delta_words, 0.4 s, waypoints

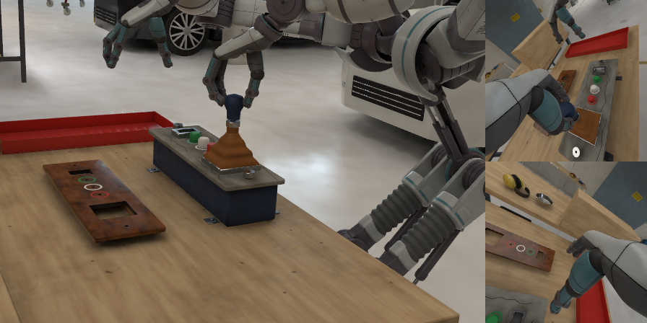R -241 316 1736, 0 100 0, -95 0 -30, 119, tips 21 -14 152, 30 130 154, 6 130 155. L 3 345 1514, 0 100 1, 95 0 -32, 36, tips 19 -29 153, 30 -86 154, 6 -85 154. Base. Camera 606, 2 31 95, 100 -6 0

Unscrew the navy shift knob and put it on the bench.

R away 1 L up 1 away 1 ccw 26 close 15t505477495i500515496m501507498 B500500500
